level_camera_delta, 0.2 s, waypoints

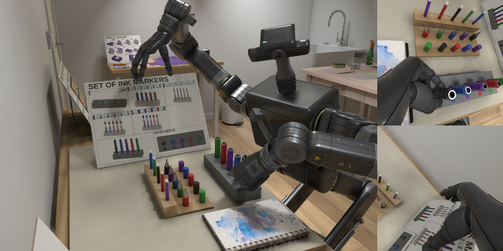R -113 221 1065, 0 100 0, -81 0 -58, 96, tips 15 -12 123, 21 106 124, 4 106 125, -13 107 122, -28 104 102. L 142 444 820, 6 54 84, 83 -50 27, 2, tips 0 -32 123, 16 -54 124, 7 -45 63, -10 -43 56, -22 -42 52. Base. Camera 536, -1 35 94, 100 2 0

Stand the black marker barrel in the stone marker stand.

R500500500 L500506500500500500498t509485497i502513495m500500500r500500500l501501500 B500500500
